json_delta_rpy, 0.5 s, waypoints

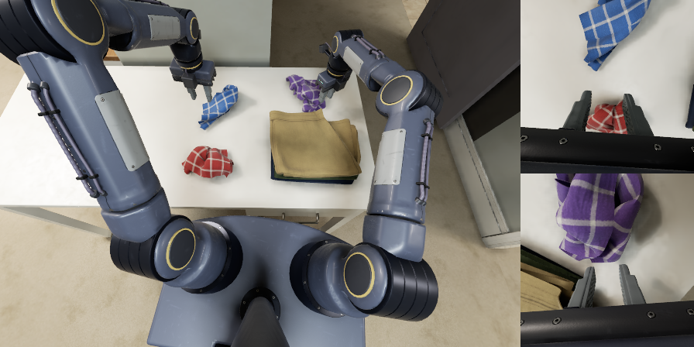R 681 -140 864, 2 3 -100, 65 -76 -1, 30. L 518 265 980, 0 0 -100, -4 -100 0, 40. Base. Head 9 66. Camera 33 9 1557, 40 6 -91, 15 -99 0

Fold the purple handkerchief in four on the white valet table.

{"right": {"position": {"x": 2.1, "y": -0.8, "z": -38.8}, "rotation": {"roll": 0.0, "pitch": -0.4, "yaw": -2.6}, "grip": 0.24}, "left": {"position": {"x": 0.0, "y": 0.1, "z": 0.0}}, "base": {"forward": 0.0, "left": -0.2, "turn_left": 0.0}, "head": {"pan": -0.1, "tilt": -0.1}}
